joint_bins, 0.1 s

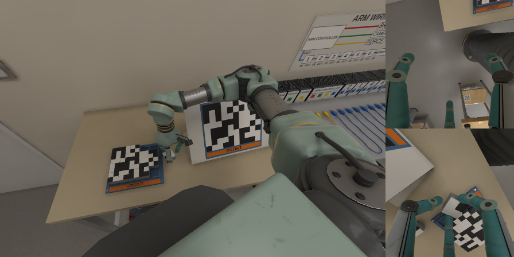R joints 76 35 -96 108 -130 97 134, 431 -141 100, -8 2 -100, 0 100 2, 39, tips 0 -25 145, 26 12 146, -26 12 146. L joints -8 127 15 117 -83 93 -87, 354 384 407, 0 0 -100, 0 -100 0, 142, tips 0 82 147, 71 -41 147, -71 -41 147. Torso joints 489. Base. Head -31 50. Camera 91 -38 670, 55 -33 -77, -52 -86 0

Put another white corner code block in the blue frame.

128 115 129 98 136 131 120 43 128 128 128 128 128 128 128 128 128 128 128 128 128 128 128 128 255 128 128 128 128 128 128 128 128 128 128 128 128 128 128 128
